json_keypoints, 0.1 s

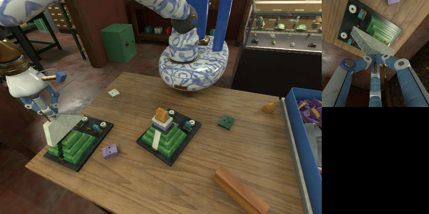R 599 -278 1000, 0 0 -100, 100 -1 0, 0, tips 0 -7 147, 6 4 146, -8 4 146. Base. Camera 777 189 1318, -65 -31 -69, -37 93 -7
{"arm": {"points": [599.1, -278.1, 1119.9, 589.2, -277.5, 999.9, 609.2, -277.6, 999.9], "thumb": [0.0, -7.2, 146.9], "index": [6.1, 3.9, 146.1], "middle": [-7.7, 4.4, 146.5]}, "base": [0.0, 0.0, 0.000]}

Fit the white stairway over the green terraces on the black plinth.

{"arm": {"points": [597.7, -284.7, 1116.6, 588.5, -284.6, 996.6, 608.5, -284.8, 996.7], "thumb": [0.0, 4.3, 140.9], "index": [-5.9, -3.3, 138.0], "middle": [5.5, -4.7, 137.5]}, "base": [0.2, 0.1, 0.000]}
